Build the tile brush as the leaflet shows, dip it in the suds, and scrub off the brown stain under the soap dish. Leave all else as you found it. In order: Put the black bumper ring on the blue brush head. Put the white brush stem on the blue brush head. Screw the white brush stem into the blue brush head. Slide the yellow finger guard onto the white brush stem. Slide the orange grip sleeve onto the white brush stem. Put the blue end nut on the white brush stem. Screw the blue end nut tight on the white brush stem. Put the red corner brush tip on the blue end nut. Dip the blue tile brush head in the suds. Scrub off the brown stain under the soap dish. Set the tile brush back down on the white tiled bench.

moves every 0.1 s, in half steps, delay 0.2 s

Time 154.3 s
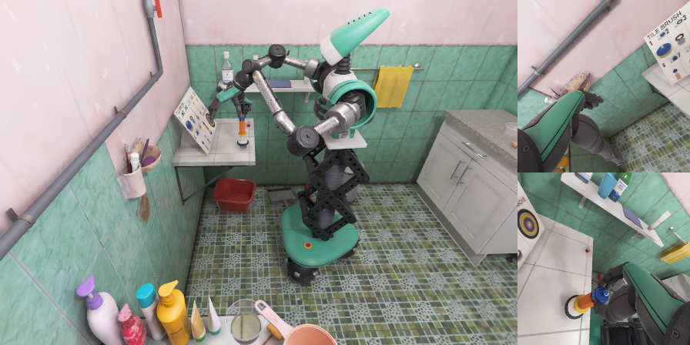C537 R475662598499600502535499594028t516527624i524570626m506570625r490543556l478541551e521589631 L466619507500600499600500502096t515512623i521394624m504394625r487393622l472396602e538622458

hold
Rt501511498i499494499m500496499
Rt500503500i500498500m500499500
Rt500499500i500501500m500501500
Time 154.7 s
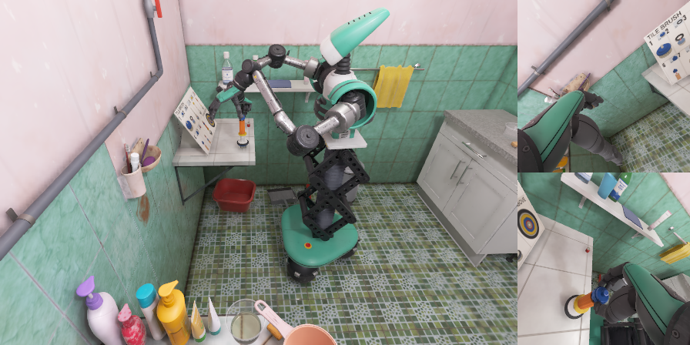C537 R475662598499600502535499594029t516526624i524571626m506570625r490543556l478541551e521589631 L466619507500600499600500502096t515512623i521394624m504394625r487393622l472396602e538622458

Rt500499500i500501500m500501500
Rt500499500i500502500m500502500
Rt500497500i500503500m500503500
Rt500492500i500507500m500507500r500498502l500499502
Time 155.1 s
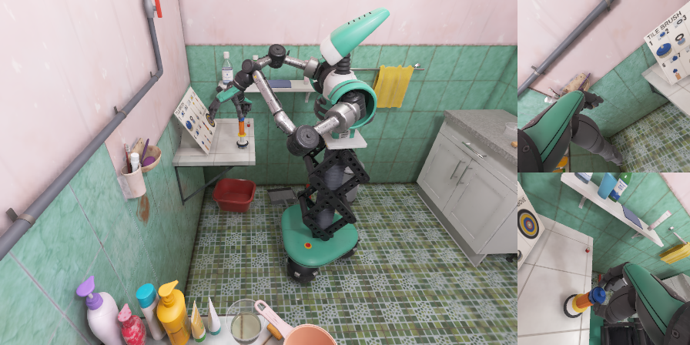C537 R475661598499600502535499594032t515525624i524572626m506572625r490543556l478541551e521589631 L466619507500600499600500502096t515512623i521394624m504394625r487393622l472396602e538622458

Rt500491500i500507500m500507500r501497504l501498505
Rt500493500r500498506l500499504
Rt500496500
Rr500500502l500500502
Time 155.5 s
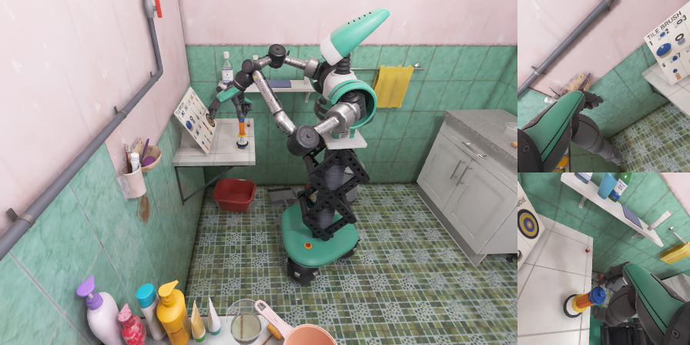C537 R475661598499600502535499594048t515516624i524579626m506579625r490540560l478540555e521589631 L466619507500600499600500502096t515512623i521394624m504394625r487393622l472396602e538622458

Rr500500502
R500500500500490500500r500500502
R500500500500448502500r500500502l500500502
R502498500500406502500r500500502e524464542
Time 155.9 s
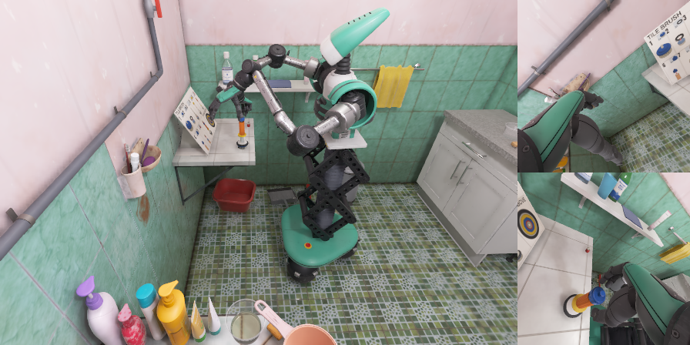C537 R475662598499600502533498594050t515515624i524580626m506579625r490540563l478540557e522589631 L466619507500600499600500502096t515512623i521394624m504394625r487393622l472396602e538622458

R504496499500382502500r500500502
R504496499500378502500l501500501e540464569
R502496502500378502500
R500498502500378502500
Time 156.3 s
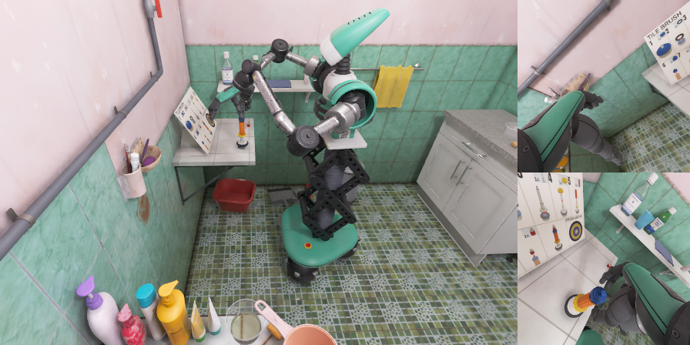C537 R475662598498600501461499592050t515515624i524580626m506579625r490540565l478540559e527582642 L466619506500600500600500502096t515512623i521394624m504394625r487393622l472396602e538622458

R501498504500380502500l500499501e564520609
R501498504500380502500e571546615
R499498506500382502500
R500498508498386502500
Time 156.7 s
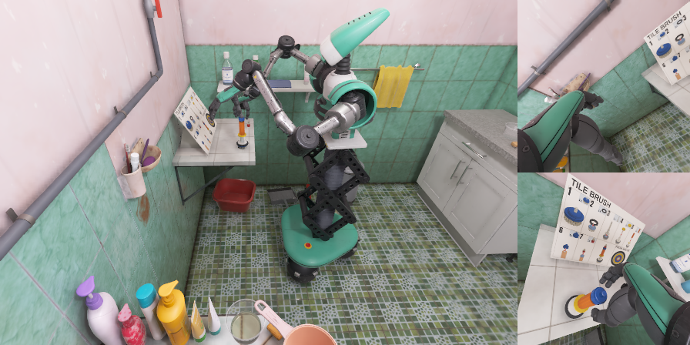C537 R476662597499600500402499520050t515515624i524580626m506579625r490540566l478539560e539585662 L466619507500600500600500502096t515512623i521394624m504394625r487393622l472396602e538622458

R499500506498400502500
R497500505498414500500
R497500503500420500500
R497498503498424500500
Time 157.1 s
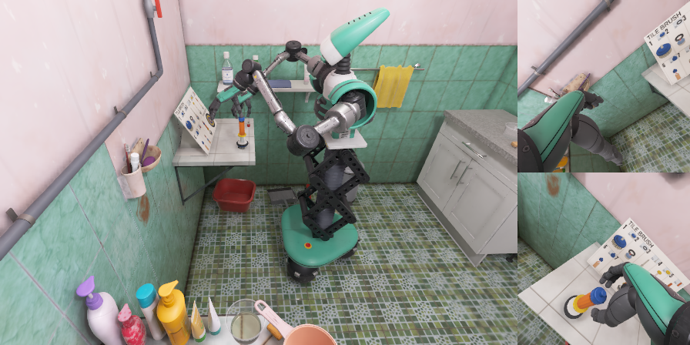C537 R476662598500600499408499460050t515515624i524580626m506579625r490540566l478539560e550592674 L466619507500600499600500502096t515512623i521394624m504394625r487393622l472396602e538622458

R495498505498426500500e500542510
R495500507498426498500e488560503 Le500502500
R497502507500416498500e478572495
R499502504500404498500e460564476
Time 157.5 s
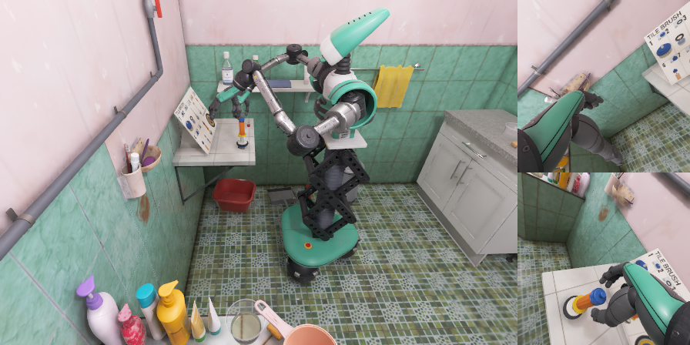C537 R475661598500600499442499419050t515515624i524580626m506579625r490540566l478539560e550600675 L466619507500600499600500502096t515512623i521394624m504394625r487393622l472396602e538622458

R498504502500394498500
R498500498500386498500
R500502498500380500500
R499500496500376500500e421506403
